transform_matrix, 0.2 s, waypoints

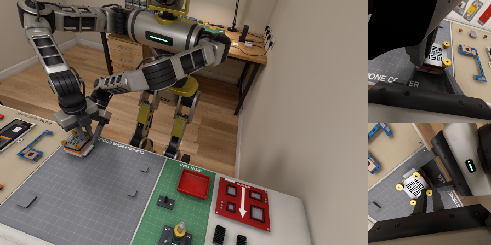R 477 -89 67, 0 0 -100, -97 26 0, 14. L 469 -116 23, 79 9 -61, 11 -99 0, 66. Base. Camera 747 325 571, -69 -18 -70, -37 92 13
right matrix: -0.255 -0.967 -0.001 0.477 -0.967 0.255 -0.002 -0.089 0.002 0.000 -1.000 0.067; gripper: 0.014
left matrix: 0.609 0.110 0.785 0.469 0.067 -0.994 0.087 -0.116 0.790 0.000 -0.613 0.023; gripper: 0.066
base: 0.000 0.000 0.000

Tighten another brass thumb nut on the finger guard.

right matrix: -0.213 -0.977 -0.001 0.478 -0.977 0.213 -0.002 -0.090 0.002 0.000 -1.000 0.068; gripper: 0.025
left matrix: 0.609 0.107 0.786 0.469 0.067 -0.994 0.084 -0.115 0.791 0.002 -0.612 0.024; gripper: 0.050
base: 0.000 0.000 0.001
